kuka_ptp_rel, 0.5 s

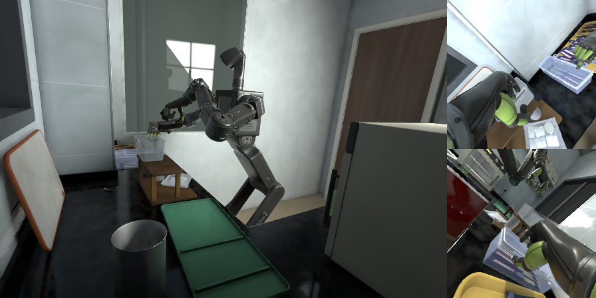R joints 31 55 -42 89 136 -61 -96, 448 -184 895, 17 60 -78, -1 80 60, 22, tips 15 21 124, 15 73 125, 6 43 75, -10 40 66, -22 39 59. L joints 71 36 -51 135 53 -101 63, 410 75 1074, 11 -9 -99, -95 29 -14, 19, tips 17 -23 107, 17 -70 107, 6 -43 74, -10 -40 66, -22 -39 59. Torso joints 422. Base. Camera 641 1158 1214, -42 -88 -23, -91 42 7

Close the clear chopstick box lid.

R: PTP_REL {A1 -0.85, A2 -0.69, A3 0.45, A4 -1.15, A5 0.66, A6 -0.58, A7 -1.26}
R: GRIP(21.4)
L: GRIP(19.0)
